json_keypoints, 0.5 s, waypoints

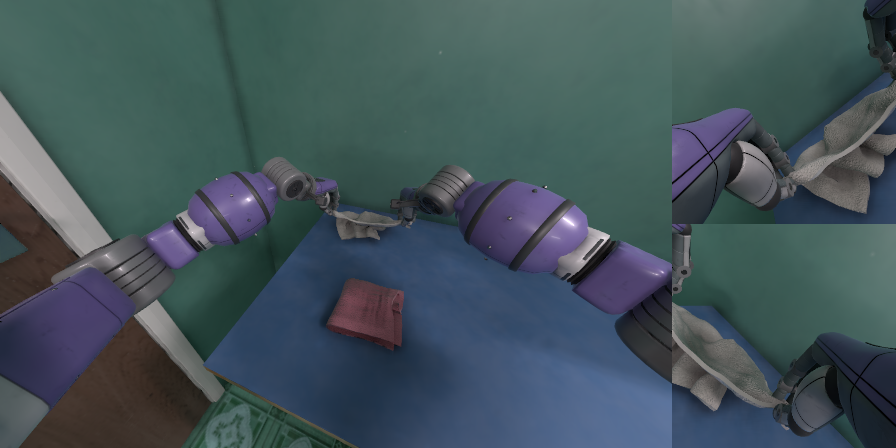R 731 -31 856, 23 5 -97, 95 20 23, 1, tips 14 41 122, 21 57 125, 4 57 124, -12 53 122. L 733 173 856, 28 -7 -96, -92 25 -29, 0, tips 16 -42 123, 21 -57 125, 5 -56 124, -12 -52 122. Base. Head 14 36. Camera 203 22 1202, 79 20 -58, 25 -97 0
{"right": {"points": [703.7, -37.7, 972.9, 721.4, -33.6, 853.8, 740.9, -29.4, 858.7], "thumb": [14.0, 41.2, 122.4], "index": [21.3, 56.6, 125.0], "middle": [3.7, 56.9, 124.5], "ring": [-12.4, 52.5, 121.9]}, "left": {"points": [698.7, 181.6, 971.1, 723.5, 175.2, 853.4, 741.9, 170.1, 859.3], "thumb": [15.9, -42.0, 122.6], "index": [20.5, -57.2, 124.9], "middle": [4.5, -55.6, 123.6], "ring": [-12.3, -52.2, 121.8]}, "base": [0.0, 0.0, 0.000], "head": [0.250, 0.621]}

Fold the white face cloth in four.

{"right": {"points": [694.4, -36.3, 1030.5, 702.8, -34.9, 910.4, 722.4, -32.3, 913.5], "thumb": [16.0, 50.1, 119.5], "index": [20.9, 50.1, 122.1], "middle": [3.9, 54.5, 123.4], "ring": [-12.4, 53.3, 121.9]}, "left": {"points": [703.7, 179.4, 1030.9, 716.4, 175.7, 911.2, 735.4, 170.5, 915.1], "thumb": [16.2, -50.0, 119.6], "index": [20.5, -49.8, 122.3], "middle": [4.6, -55.3, 123.6], "ring": [-12.3, -52.1, 121.8]}, "base": [-0.2, 0.0, 0.000], "head": [0.253, 0.620]}
